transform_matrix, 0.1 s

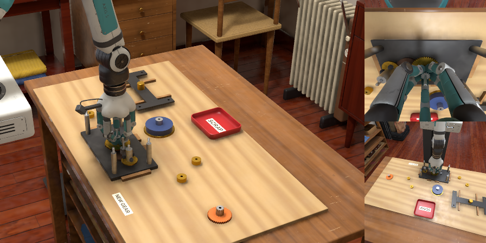R 426 81 815, 0 0 -100, 81 58 0, 10, tips 0 -13 145, 12 -5 146, 8 10 146, -8 10 146, -12 -3 146. Base. Camera -70 -1248 1748, 39 75 -53, 89 -46 1
matrix: -0.583 0.813 -0.001 0.426 0.813 0.582 -0.005 0.081 -0.003 -0.004 -1.000 0.815; gripper: 0.010; thumb: 0.000 -0.013 0.145; index: 0.012 -0.005 0.146; middle: 0.008 0.010 0.146; ring: -0.008 0.010 0.146; little: -0.012 -0.003 0.146
base: 0.000 0.000 0.000

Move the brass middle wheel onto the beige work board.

matrix: -0.583 0.813 -0.001 0.426 0.813 0.583 -0.004 0.081 -0.003 -0.003 -1.000 0.816; gripper: 0.013; thumb: 0.000 0.007 0.131; index: -0.018 0.006 0.122; middle: -0.011 -0.014 0.122; ring: 0.011 -0.015 0.121; little: 0.018 0.004 0.123
